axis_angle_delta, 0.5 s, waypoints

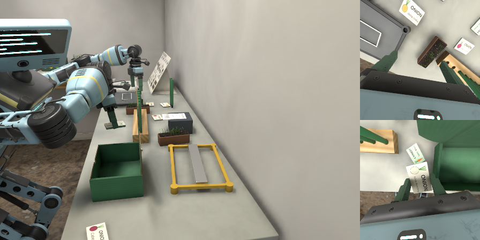R 510 -122 925, 17 4 -99, 26 -97 0, 49. L 600 449 926, 0 0 -100, 38 -93 0, 110. Base. Camera 618 -1113 1307, 14 92 -36, 99 -15 0

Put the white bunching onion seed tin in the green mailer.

right position: 0.0 0.0 0.0; gripper: 3.9
left position: 0.0 0.0 0.0; rotation: 0.62 -0.77 0.13 0.1
base: 1.4 -0.8 -12.4
